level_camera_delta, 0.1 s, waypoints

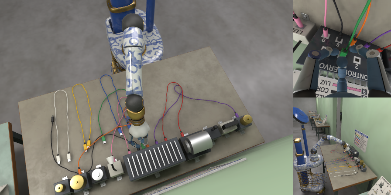R 3 987 180, 14 83 -54, 99 -6 15, 28, tips 0 -17 142, 25 15 147, 18 -10 95. Base. Camera 1086, 2 92 40, 100 -2 0

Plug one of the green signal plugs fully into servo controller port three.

R499500502502506495499t500500500i500500499m500500500 B500500500
